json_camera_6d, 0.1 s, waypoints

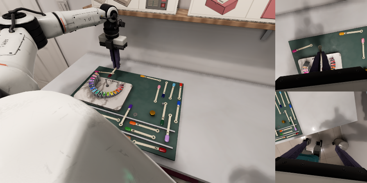R 286 139 146, 0 69 72, 73 50 -48, 128. L -119 -146 691, 0 69 73, 93 26 -24, 8. Base. Camera 503, 0 -69 -72
{"right": {"position": [0.286, 0.139, 0.146], "rotation": [0.687, -0.525, 0.503, 0.727, 0.496, -0.475], "gripper": 0.128}, "left": {"position": [-0.119, -0.146, 0.691], "rotation": [0.356, -0.680, 0.641, 0.934, 0.260, -0.243], "gripper": 0.008}, "base": [0.000, 0.000, 0.000]}

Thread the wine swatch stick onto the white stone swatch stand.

{"right": {"position": [0.286, 0.139, 0.147], "rotation": [0.687, -0.524, 0.503, 0.727, 0.496, -0.475], "gripper": 0.128}, "left": {"position": [-0.125, -0.126, 0.672], "rotation": [-0.314, -0.687, 0.655, 0.949, -0.225, 0.219], "gripper": 0.000}, "base": [0.000, 0.000, 0.000]}
